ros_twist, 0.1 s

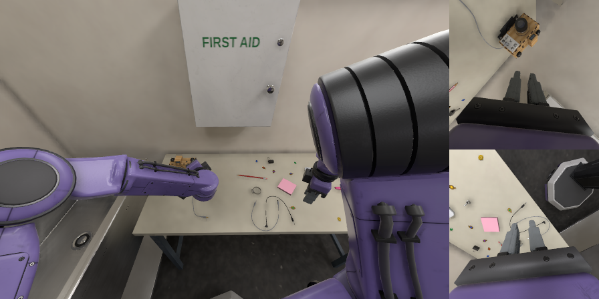R 331 -399 205, 0 -1 -100, -70 71 0, 22. L 596 -28 209, 89 7 -46, 39 44 81, 18. Base. Head -16 41. Camera 130 -24 686, 73 -21 -65, -28 -96 0

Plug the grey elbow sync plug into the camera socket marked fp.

right_twist: {linear: {x: 0.023, y: 0.181, z: -0.126}, angular: {x: 0.04, y: -0.03, z: 0.48}}
right_gripper: {position: 0.022}
left_twist: {linear: {x: 0.029, y: 0.023, z: -0.094}, angular: {x: 0.40, y: -0.43, z: -0.89}}
left_gripper: {position: 0.018}
cmd_vel: {linear: {x: 0.000, y: 0.000}, angular: {z: 0.00}}
head: {pan: 0.00, tilt: 0.00}
